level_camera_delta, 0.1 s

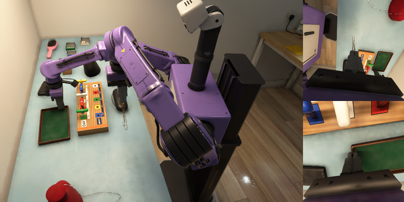R -395 746 784, 0 100 0, 30 0 -95, 4. L -71 501 578, 0 100 0, -97 0 -23, 1. Base. Camera 768, 4 66 75, 100 -6 0

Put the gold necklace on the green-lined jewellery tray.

R500502500500500500496 L492500501501500501499 B500500500
